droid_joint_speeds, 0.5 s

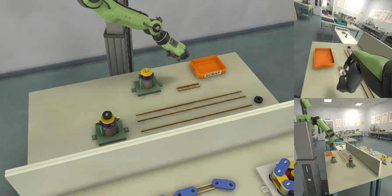R joints -53 40 118 -24 61, 218 -285 950, 7 25 -97, 96 -26 0, 15, tips 17 26 107, 18 67 108, 6 45 64, -10 42 57. Torso joints 936. Base. Camera 171 -1321 1749, -7 69 -72, 100 9 -1

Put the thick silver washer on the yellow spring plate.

[-0.01, 0.00, 0.00, 0.01, 0.00, 1.00, 0.000, 0.000, 0.000, 0.000, 0.000, 0.000, 0.000, 0.000, 0.000, 0.000, 0.000, 0.000, 0.000, 0.000, 0.000, -0.146]
